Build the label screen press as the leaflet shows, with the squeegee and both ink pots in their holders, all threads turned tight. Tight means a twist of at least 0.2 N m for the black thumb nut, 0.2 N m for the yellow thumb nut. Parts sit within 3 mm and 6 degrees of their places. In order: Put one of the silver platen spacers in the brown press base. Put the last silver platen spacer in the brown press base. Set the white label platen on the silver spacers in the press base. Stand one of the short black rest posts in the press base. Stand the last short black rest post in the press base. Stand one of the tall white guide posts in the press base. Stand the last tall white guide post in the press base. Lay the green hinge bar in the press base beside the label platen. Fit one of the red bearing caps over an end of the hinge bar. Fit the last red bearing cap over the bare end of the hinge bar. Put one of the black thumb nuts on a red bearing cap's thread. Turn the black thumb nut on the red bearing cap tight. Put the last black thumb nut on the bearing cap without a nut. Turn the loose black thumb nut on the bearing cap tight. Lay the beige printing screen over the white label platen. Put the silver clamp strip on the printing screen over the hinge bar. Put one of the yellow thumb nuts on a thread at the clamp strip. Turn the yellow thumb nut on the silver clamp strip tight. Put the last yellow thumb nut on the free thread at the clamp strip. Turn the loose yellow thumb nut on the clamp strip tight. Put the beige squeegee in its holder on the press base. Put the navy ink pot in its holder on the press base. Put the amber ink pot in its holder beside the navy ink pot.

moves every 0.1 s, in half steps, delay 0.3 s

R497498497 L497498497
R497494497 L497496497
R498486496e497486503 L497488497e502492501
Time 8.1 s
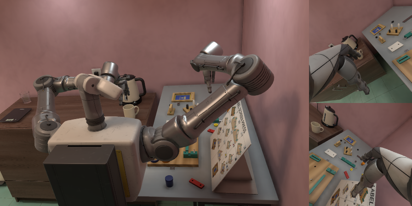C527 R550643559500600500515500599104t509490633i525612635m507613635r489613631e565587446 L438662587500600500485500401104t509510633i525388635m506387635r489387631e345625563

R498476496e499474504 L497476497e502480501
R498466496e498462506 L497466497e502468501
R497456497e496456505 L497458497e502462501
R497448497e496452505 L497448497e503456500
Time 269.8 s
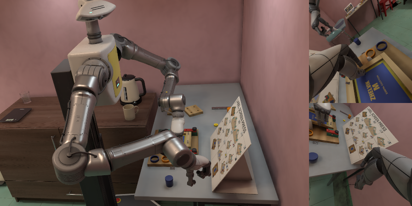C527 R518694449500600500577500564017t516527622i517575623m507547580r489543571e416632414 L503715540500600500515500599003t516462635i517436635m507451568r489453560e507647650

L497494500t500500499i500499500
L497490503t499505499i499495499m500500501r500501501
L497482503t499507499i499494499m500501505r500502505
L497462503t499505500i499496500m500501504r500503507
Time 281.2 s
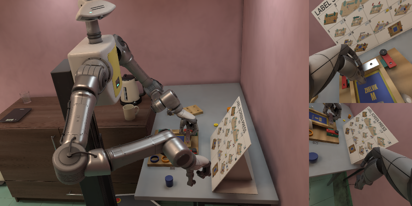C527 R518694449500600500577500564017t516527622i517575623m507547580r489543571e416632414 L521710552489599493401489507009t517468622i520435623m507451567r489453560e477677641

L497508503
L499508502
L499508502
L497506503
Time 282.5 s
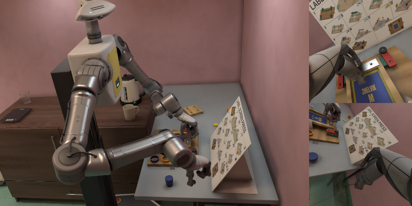C527 R518694449500600500577500564017t516527622i517575623m507547580r489543571e416632414 L521715552488599492401489506009t517468622i520435623m507451567r489453560e476678642

L499496502t500501500i500498500
L499494502t500502500
L499488502t499505500i499493500m500501505r500502504
L499478504t499508500i498490500m500501506r500501505
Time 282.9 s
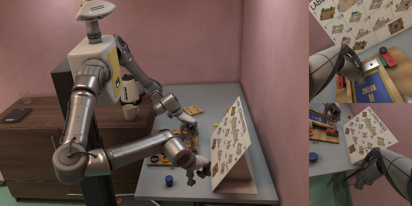C527 R518694449500600500577500564017t516527622i517575623m507547580r489543571e416632414 L521714552488599492401489506010t516469622i520434623m507451567r489453560e476678642

L504454511500502500500t499506500m500500506r500501506
L515438523501508498500i498495500m500500506r500501506
L541460548503516497500m500500506r500501505
L565494573504526495500m500501505r500501504e527454581
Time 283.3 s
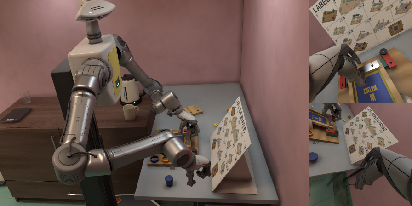C527 R518694449500600500577500564017t516527622i517575623m507547580r489543571e416632414 L521711553488599492401489507020t515475622i518425624m507452573r489454564e477678642

L575520586502530494500t500499500r500501502e520448596
L577532590502530494500e510448590
L578538591502530494500e505450581
L577538590501530493500e504450572
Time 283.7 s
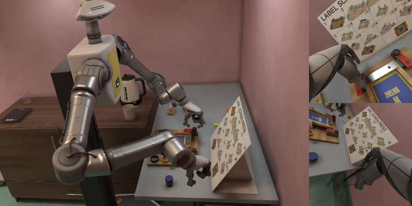C527 R518694449500600500577500564017t516527622i517575623m507547580r489543571e416632414 L532705564490599496403491521023t515477622i517422624m507453579r489456571e482671652

L575538589499530492500e504450562
L577538590499530492500
L577538590499530492500
L569536584499528494500
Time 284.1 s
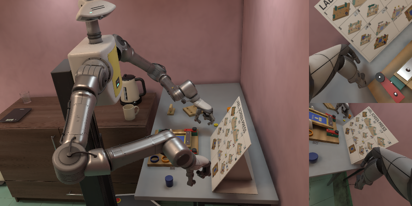C527 R518694449500600500577500564017t516527622i517575623m507547580r489543571e415632414 L549714583494600499410495543022t515476622i517422624m507453580r489456571e484660670

L551526564499520494500
L533514542499512494500
L512506520
L502500507
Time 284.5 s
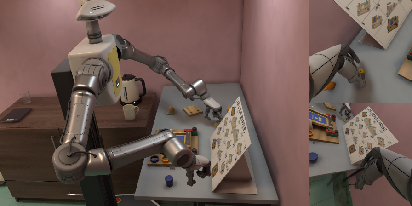C527 R518694449500600499577500564017t516527622i517575623m507547580r489543571e415632414 L565722601498600500421499561022t515476622i517422624m507453580r489456571e488649679

L499500502500500500500
hold
hold
hold
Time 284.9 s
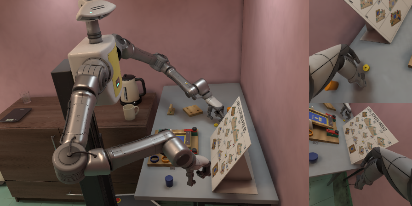C527 R518694449500600500577500564017t516527622i517575623m507547580r489543571e415632414 L568723605500600500423500564022t515476622i517422624m507453580r489456571e489646680

hold
hold
L497500500
L497500500
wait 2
L497506497t500499500i500501500
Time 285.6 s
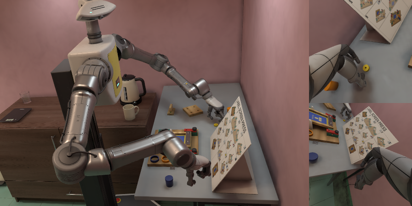C527 R518694449500600500577500564017t516527622i517575623m507547580r489543571e415632414 L568723604500600500423500564022t515476622i517422624m507453580r489456571e489646680

L498514493t500495499i501505499m500500499r500500499
L499526489t500499500i500501500m500500501r500500501
L500532490r500500501
L498528496m500500501
L497518500
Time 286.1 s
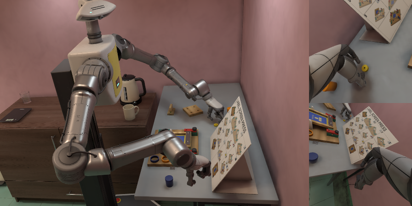C527 R518694449500600500577500564017t516527622i517575623m507547580r489543571e415632414 L568725603500600500423500564020t516475622i517424623m507453580r489456571e489647678

hold
hold
hold
hold
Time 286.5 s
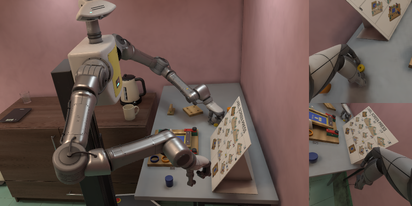C527 R518694449500600500577500564017t516527622i517575623m507547580r489543571e415632414 L569731602500600500423500564020t516475622i517423623m507453581r489456572e489651675

Lt500497500i500503500
Lt501495500i501504500
Li501504500
Lt501495500i501504500
Lt501495500i500504501
Li500504501
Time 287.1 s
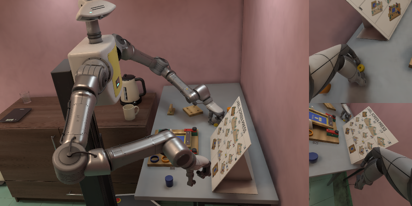C527 R518694449500600500577500564017t516527622i517575623m507547580r489543571e415632414 L569731602500600500423500564017t516473622i517425623m507453581r489456572e489651675

Lt501495500i500504500
L497502503t500498499i500502499m500500499r500500499
Lt500496499i501505498m500500497r500500498
Lt500493498i501507497m500500496r500500497
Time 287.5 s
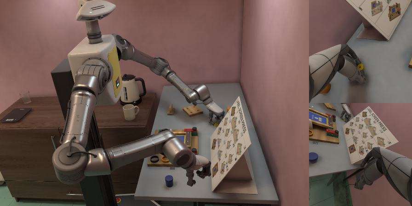C527 R518694449500600500577500564017t516527622i517575623m507547580r489543571e415632414 L569731602500600500423500564010t517467622i518429624m507453581r489456572e489651675

L497494503t500493498r500500497
L497482503t500493498i501507498m500500497r500500497
L494462498t500493498m500500497r500500497
L485438490500498500500t500493498m500500497r500500497
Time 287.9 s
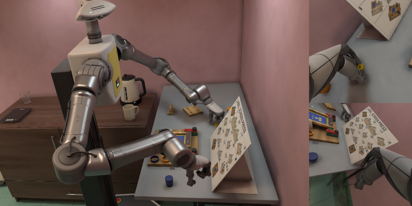C527 R518694449500600500577500564017t516527622i517575623m507547580r489543571e415632414 L569731602500600500423500564008t517466622i518430623m507453578r489456570e489651675

L466432475500494500500t500493498i501507498m500500497r500500497
L439442451500490500500e487508507
L420456436500488500500t500493498m500500497r500499497
L411464426500486500500
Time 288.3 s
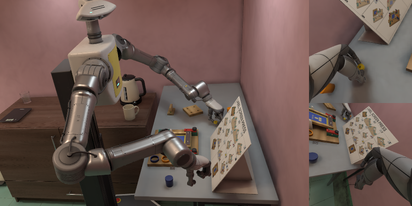C527 R518694449500600500577500564017t516527622i517575623m507547580r489543571e415632414 L567723601500600500423500564008t517466622i518430623m507453574r489456566e488648678

L406470425499484502500t500493498m500500497r500499498
L406472425499484502500
L406472425500484500500t500493498m500499498r500499499
L408472423502484501500e490552436
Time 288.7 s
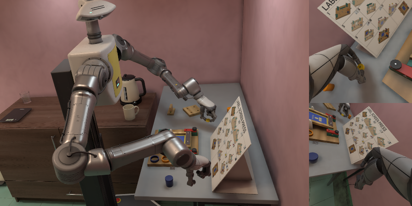C527 R518694449500600500577500564017t516527622i517575623m507547580r489543571e415632414 L552713588501600500417501556008t517466622i518430623m507453571r489456562e484654677

L416482430502486501500t500493498m500498499r500499499e493546435
L430502444500490500500t500493498r500499499
L454516465500494500500t500493498
L480520487t500493498
